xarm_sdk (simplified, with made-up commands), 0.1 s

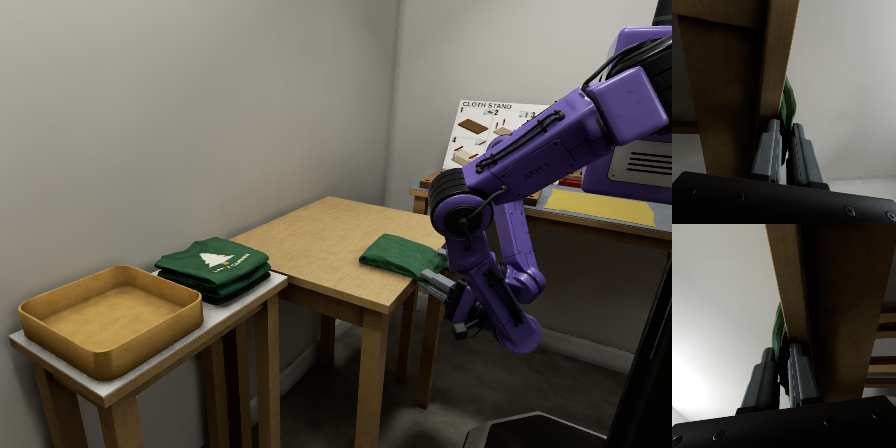R 387 -45 724, 96 23 19, 19 0 -98, 16. L 380 90 723, 96 -19 19, -19 -1 98, 12. Base. Camera 156 920 1149, 46 -82 -34, -87 -50 4
right.set_servo_cartesian([386.8, -44.8, 723.5, -79.1, -2.3, -77.1])
right.set_gripper_position(141)
left.set_servo_cartesian([380.4, 89.5, 723.0, 79.1, -2.4, 79.3])
left.set_gripper_position(112)
base.move(0.0, 0.0, 0.0)

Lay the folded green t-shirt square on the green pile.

right.set_servo_cartesian([387.6, -45.4, 721.6, -79.2, -2.3, -77.1])
right.set_gripper_position(114)
left.set_servo_cartesian([380.9, 89.3, 720.9, 79.1, -2.3, 79.3])
left.set_gripper_position(98)
base.move(0.1, 0.0, 0.0)
